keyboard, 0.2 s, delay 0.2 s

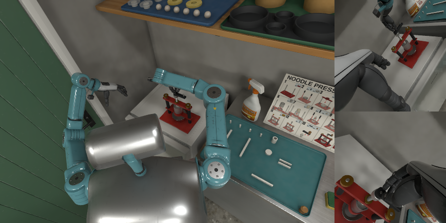R -69 775 808, 0 100 0, 61 0 79, 4, tips 15 37 124, 24 57 125, 7 57 125. L -397 715 732, 0 100 0, -84 0 -54, 96, tips 15 12 123, 21 -106 124, 4 -106 125. Base. Camera 986, -12 76 64, 99 15 0

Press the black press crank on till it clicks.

R> f5
